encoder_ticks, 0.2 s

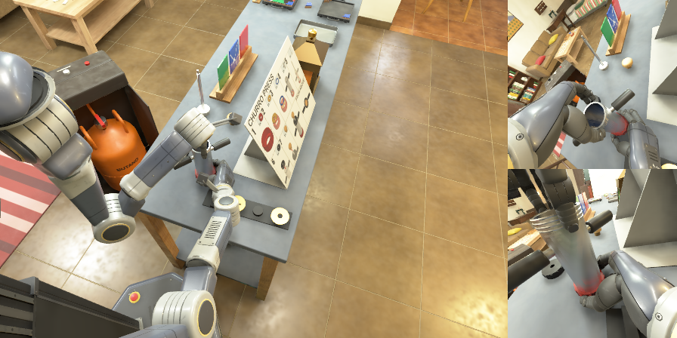R joints -39 40 -38 27 106 -25 -30, 351 340 19, -48 61 -63, 76 64 4, 60, tips 15 12 124, 23 87 127, 6 86 125, -10 43 56, -22 42 51. L joints -44 10 54 116 -48 -108 62, 350 350 162, 2 0 -100, 5 -100 0, 63, tips 15 -7 124, 24 -85 126, 6 -85 126, -10 -40 66, -21 -39 59. Torso joints 713. Base. Camera 309 -202 874, 19 50 -84, 95 -31 3
1599,2505,1618,2353,3252,1769,1703,60,15,12,124,23,87,127,6,86,125,-10,43,56,-22,42,51,1544,2164,2665,3368,1504,825,2757,63,15,-7,124,24,-85,126,6,-85,126,-10,-40,66,-21,-39,59,713,0,0,2048

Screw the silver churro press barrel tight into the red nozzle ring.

1597,2506,1620,2350,3254,1769,1700,45,17,49,115,22,79,128,6,58,117,-11,42,56,-21,41,52,1555,2345,2750,3249,1301,786,2889,62,15,-8,124,24,-85,126,6,-86,126,-10,-40,65,-21,-39,59,713,0,0,2048
